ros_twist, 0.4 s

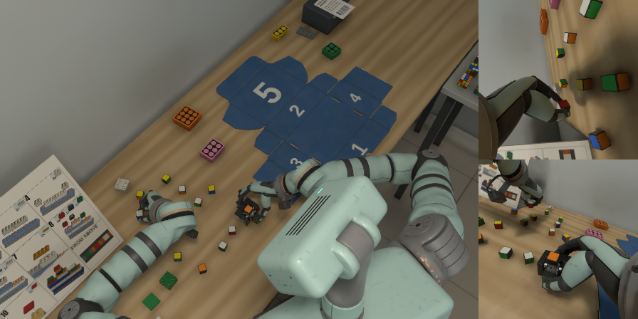R 441 -51 38, -18 48 -86, 95 32 -2, 50, tips 10 8 104, 20 71 105, 6 71 105. L 567 198 47, 23 60 -77, -93 37 1, 6, tips 14 -27 105, 13 -53 105, 6 -38 53. Base. Camera -49 247 1185, 47 -26 -84, -49 -87 -1

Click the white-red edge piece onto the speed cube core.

right_twist: {linear: {x: -0.017, y: 0.041, z: 0.014}, angular: {x: -0.90, y: -0.42, z: -0.01}}
right_gripper: {position: 0.035}
right_thumb: {thumb_x: 0.000, thumb_y: 0.000, thumb_z: 0.000}
right_index: {index_x: 0.000, index_y: 0.000, index_z: 0.000}
right_middle: {middle_x: 0.000, middle_y: 0.000, middle_z: 0.000}
left_twist: {linear: {x: 0.000, y: 0.001, z: 0.000}, angular: {x: 0.00, y: 0.00, z: 0.00}}
left_gripper: {position: 0.000}
left_thumb: {thumb_x: 0.000, thumb_y: 0.000, thumb_z: 0.000}
left_index: {index_x: 0.000, index_y: 0.000, index_z: 0.000}
left_middle: {middle_x: 0.000, middle_y: 0.000, middle_z: 0.000}
cmd_vel: {linear: {x: 0.000, y: 0.000}, angular: {z: 0.000}}
